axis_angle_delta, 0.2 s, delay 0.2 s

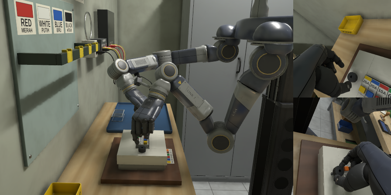R 467 47 122, 0 0 -100, -85 52 0, 9, tips 16 30 124, 15 64 125, 7 45 63, -10 43 56, -22 42 51. L 470 219 133, 0 0 -100, -59 -81 0, 22, tips 15 -21 124, 15 -72 125, 6 -44 74, -10 -40 66, -21 -39 60. Base. Camera 468 980 483, -1 -96 -26, -100 1 2

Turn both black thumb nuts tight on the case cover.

right position: 0.0 0.2 -0.7; gripper: 0.0; thumb: 0.1 1.6 -0.5; index: 0.2 -1.6 -0.5; middle: 0.0 0.0 0.1; ring: 0.0 0.0 0.0; little: 0.0 0.0 0.0
left position: 0.0 0.1 -1.0; gripper: 2.2; thumb: 0.0 0.0 0.0; index: -0.1 0.0 0.0; middle: 0.0 0.0 0.0; ring: 0.0 0.0 0.0; little: 0.1 0.0 0.0
base: 0.0 0.0 0.0
